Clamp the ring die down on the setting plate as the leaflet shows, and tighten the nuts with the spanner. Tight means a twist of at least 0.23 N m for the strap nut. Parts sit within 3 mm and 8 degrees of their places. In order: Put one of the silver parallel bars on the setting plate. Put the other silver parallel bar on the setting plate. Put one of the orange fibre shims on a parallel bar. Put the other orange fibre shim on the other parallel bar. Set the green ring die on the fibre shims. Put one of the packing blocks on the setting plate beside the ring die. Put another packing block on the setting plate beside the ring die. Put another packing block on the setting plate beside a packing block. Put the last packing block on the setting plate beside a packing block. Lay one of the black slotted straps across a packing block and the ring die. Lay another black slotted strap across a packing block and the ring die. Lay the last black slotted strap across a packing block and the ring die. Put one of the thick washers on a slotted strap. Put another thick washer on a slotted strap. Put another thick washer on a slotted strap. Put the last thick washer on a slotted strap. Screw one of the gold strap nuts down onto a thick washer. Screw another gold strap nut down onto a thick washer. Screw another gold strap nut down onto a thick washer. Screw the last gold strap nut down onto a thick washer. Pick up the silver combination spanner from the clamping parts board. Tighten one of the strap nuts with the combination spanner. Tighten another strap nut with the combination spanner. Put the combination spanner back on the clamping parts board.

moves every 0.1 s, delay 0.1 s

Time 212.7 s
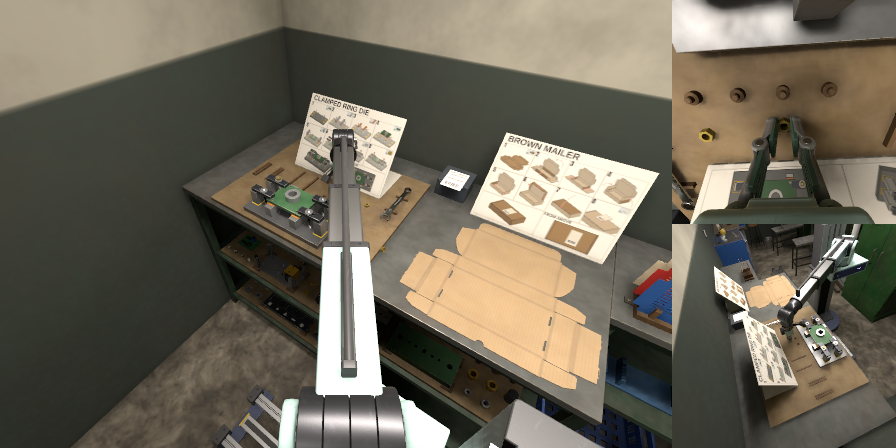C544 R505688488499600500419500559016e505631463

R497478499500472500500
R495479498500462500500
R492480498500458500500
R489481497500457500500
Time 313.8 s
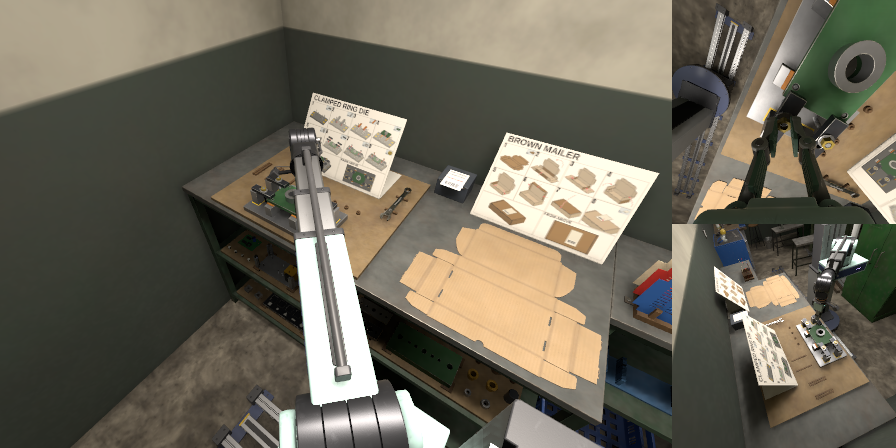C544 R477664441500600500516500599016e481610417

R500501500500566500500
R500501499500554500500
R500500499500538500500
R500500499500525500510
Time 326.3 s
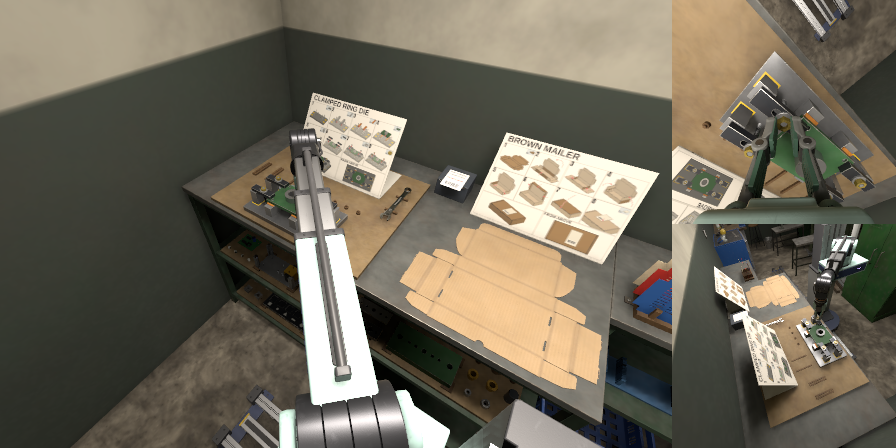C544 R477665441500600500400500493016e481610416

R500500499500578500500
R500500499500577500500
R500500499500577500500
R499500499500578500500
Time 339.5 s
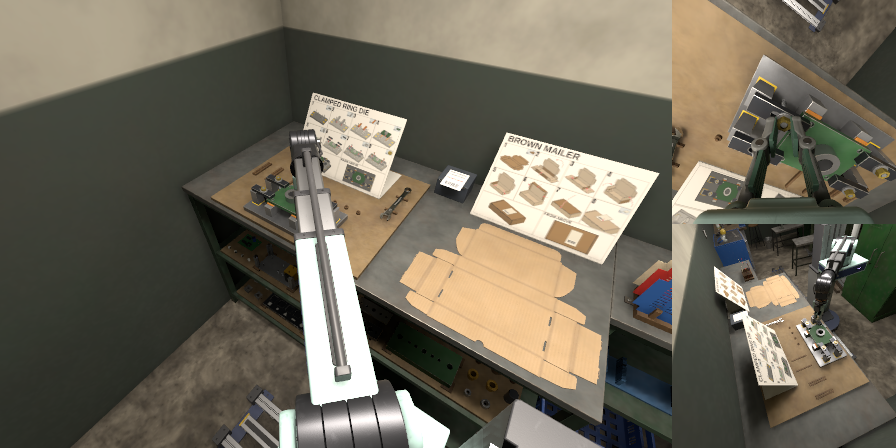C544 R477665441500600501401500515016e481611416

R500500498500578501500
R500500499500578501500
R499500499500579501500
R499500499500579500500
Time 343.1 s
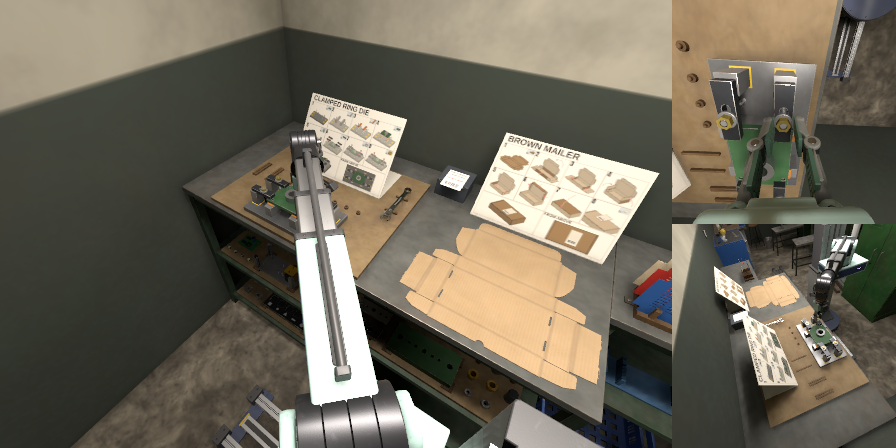C544 R477665441500600500460500408024e481611416

R500500500500422500500
R500500500500424500500
R500500500500433500500
R500500500500445500500
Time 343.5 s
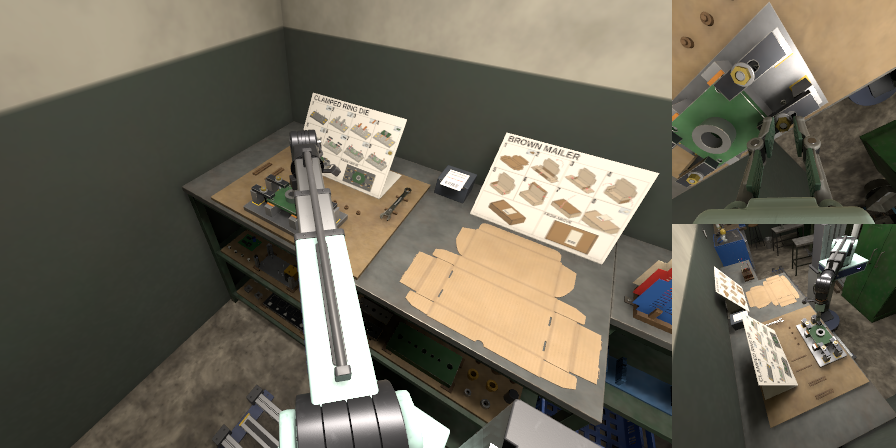C544 R477665441500600500545500411024e481611416

R500500500500462500500
R500500500500475500487
hold
hold
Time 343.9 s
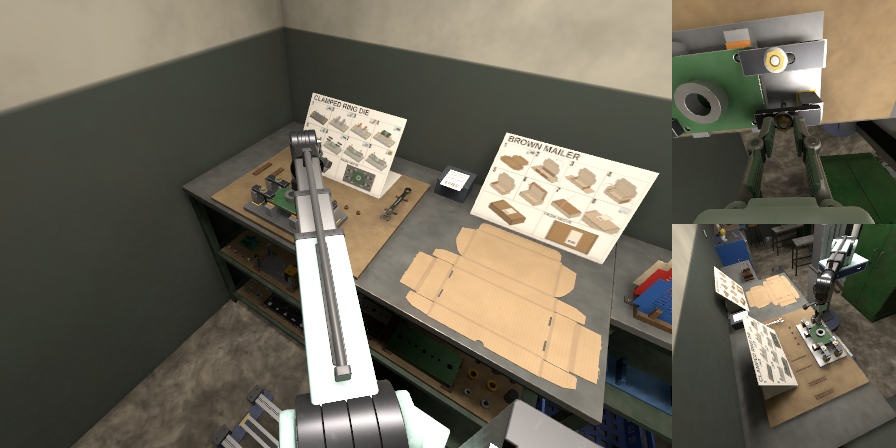C544 R477665441500600500579500438024e481611416

hold
hold
hold
R500500500500500500494
hold
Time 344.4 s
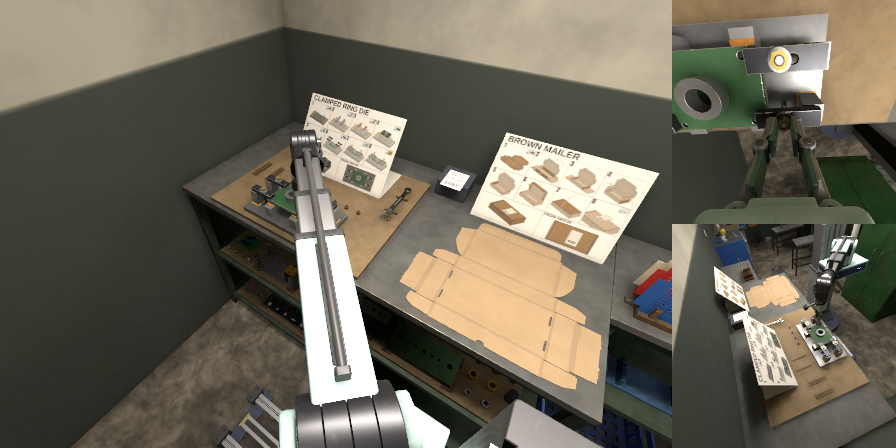C544 R477665441500600500580500440016e481611416

hold
R500500500500522500500
R500500500500545500500
R500500500500563500500
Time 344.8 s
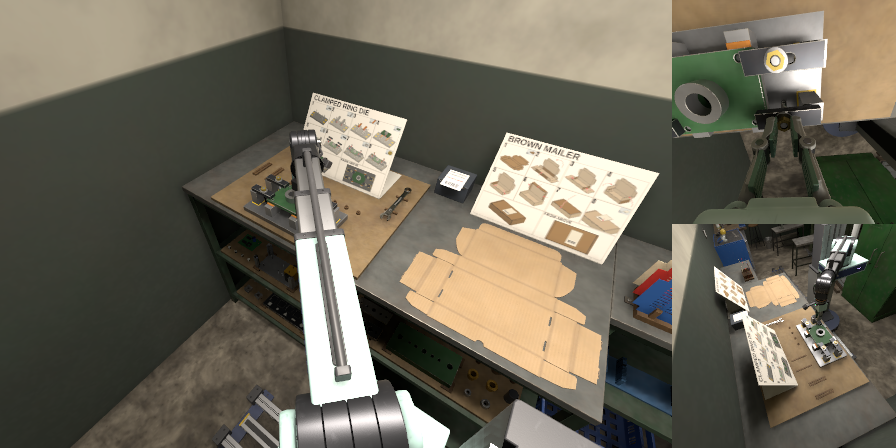C544 R477665441500600500573500431016e481611416

R500500500500569500500
R501500500500571500500
R501500500500571499500
R501500499500572499500
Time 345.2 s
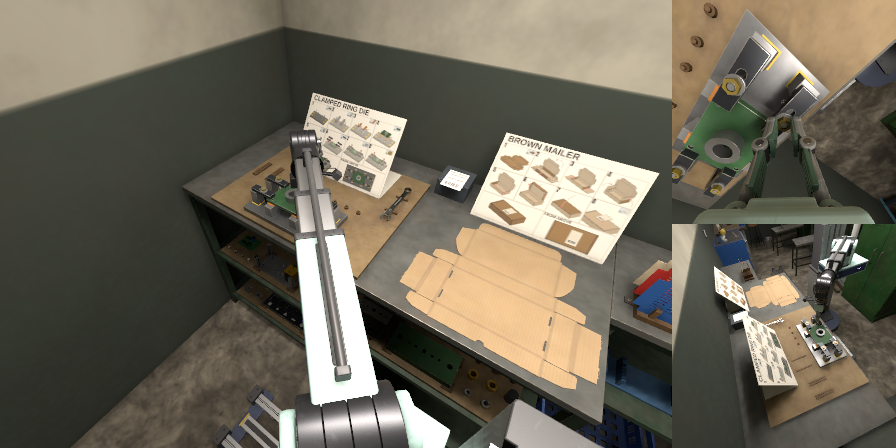C544 R477665441500600500503500400016e481611416

R501500499500572500500
R501500499500572500500
R501500499500571500500
R500500499499571500500
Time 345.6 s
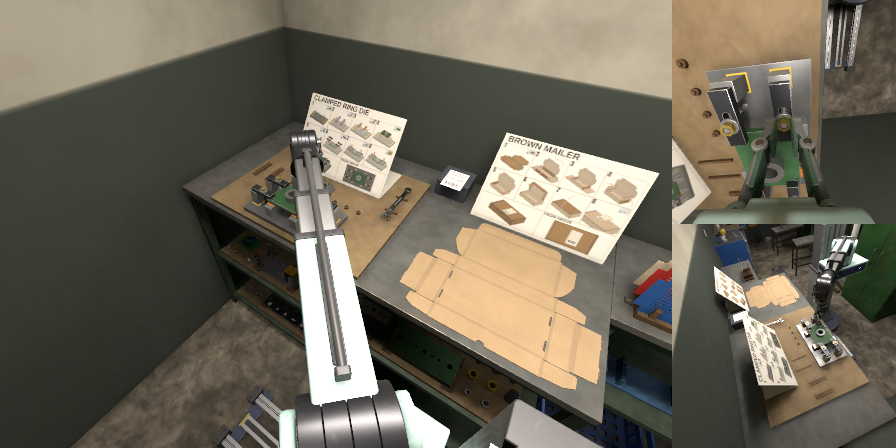C544 R477665441500600500429500430016e481611416

R500500499499572500500
R500500499499572500500
R500500499500572500500
R500500499500571500500
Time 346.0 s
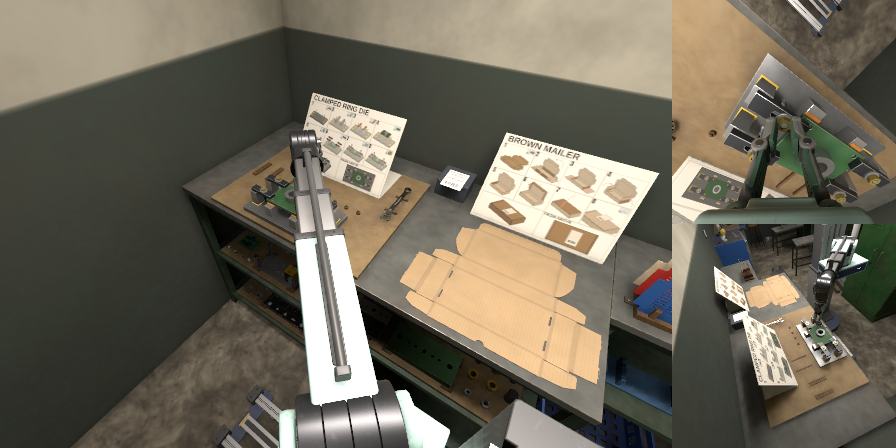C544 R477666441500600500400500504016e481611416

R500500499500571500500
R500500499500571500500
R500500499500572500500
R500500499500572500500
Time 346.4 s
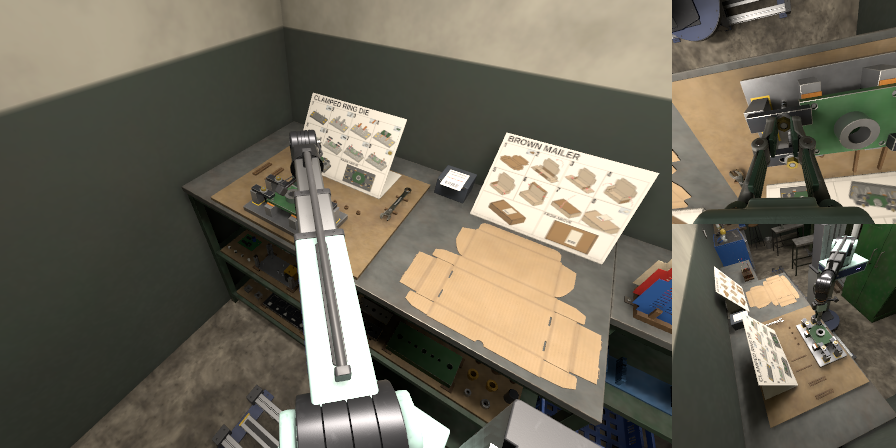C544 R477666441500600500435500576016e481611416

R499500499500572500500
R499500499500571500500
R499500499500569500500
R499500499500557500500
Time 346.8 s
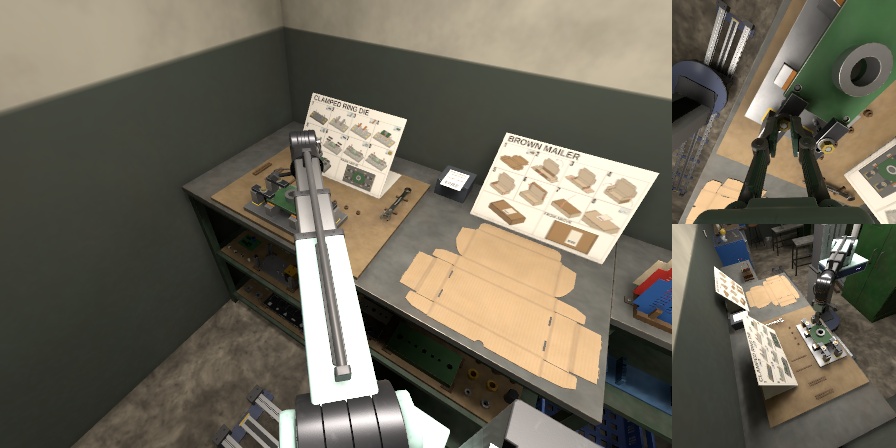C544 R477666441500600500511500599016e481611416

R499500499500543500500
R499500500500532500500
R499500500500528500500
R499500500500526500500
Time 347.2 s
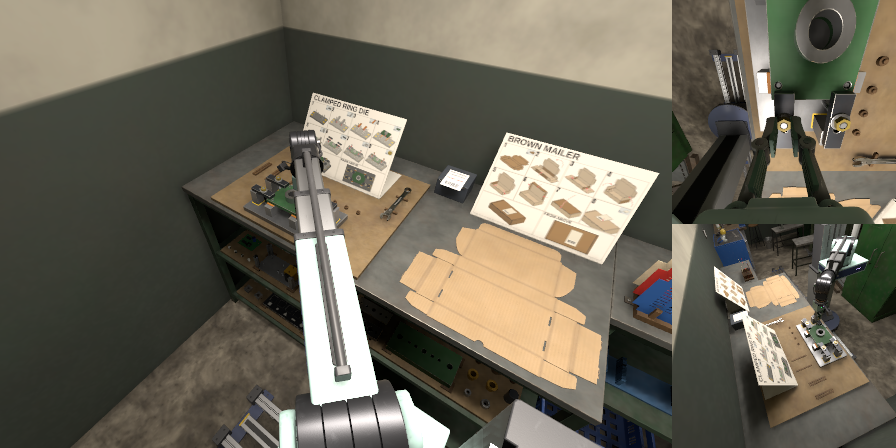C544 R477666441501600500558500581016e481611416

R499500500500525500500
R499500500500520500500
R500500500500493500500
hold
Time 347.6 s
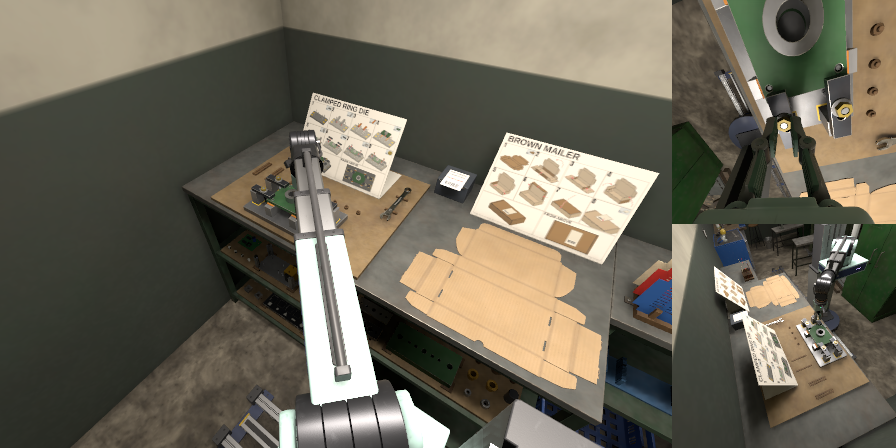C544 R477666441501600500577500564016e481611417

hold
hold
hold
R500500500500499500510
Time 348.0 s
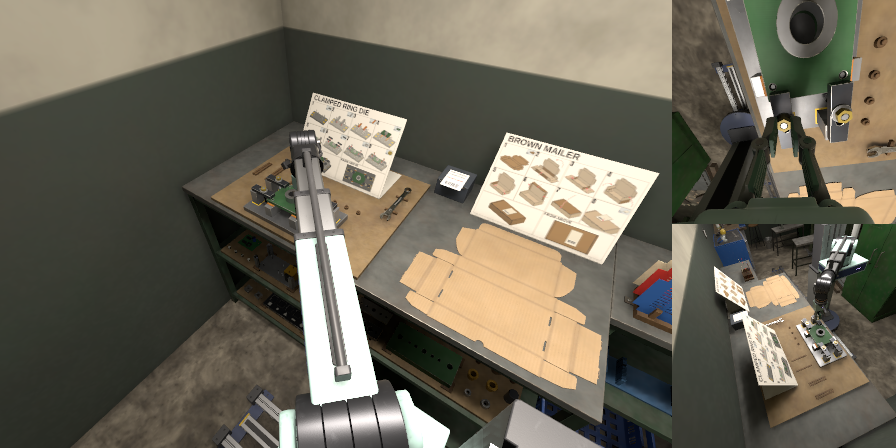C544 R477666441501600500568500573016e481611417

hold
hold
hold
hold
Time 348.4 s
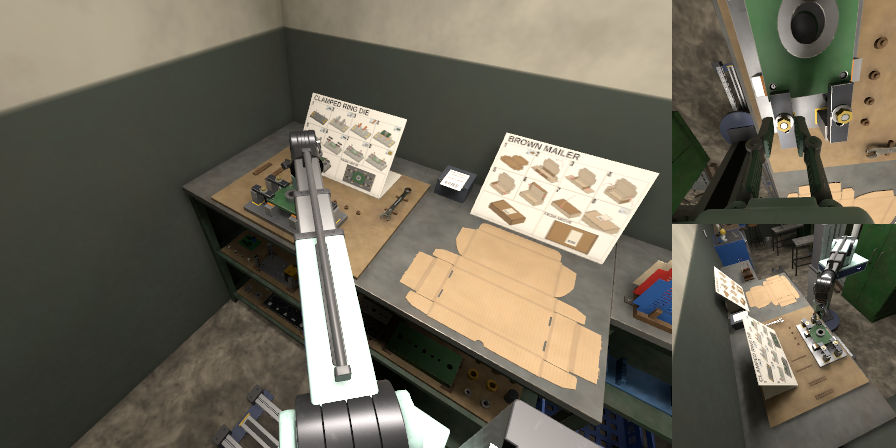C544 R477666441501600500568500574026e481611417

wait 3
R501493500500496500500
R504486502500491500516
R518484508500480500500
R534487515500470500500
